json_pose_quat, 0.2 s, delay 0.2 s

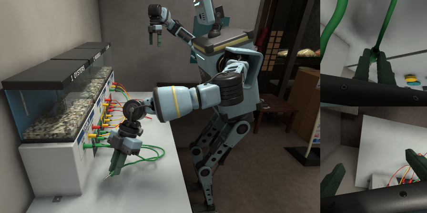R 402 -257 377, -1 0 -100, -41 91 1, 110. L 575 622 82, 33 37 -87, -73 69 2, 14. Base. Camera 476 1118 545, -8 -90 -42, -100 8 3
{"right": {"position": [0.402, -0.257, 0.377], "rotation": [0.007, 0.210, -0.978, -0.004], "gripper": 0.110}, "left": {"position": [0.575, 0.622, 0.082], "rotation": [0.234, -0.381, 0.888, 0.109], "gripper": 0.014}, "base": [0.000, 0.000, 0.000]}

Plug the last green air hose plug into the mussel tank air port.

{"left": {"position": [0.560, 0.576, 0.160], "rotation": [0.234, -0.334, 0.908, 0.092], "gripper": 0.000}}
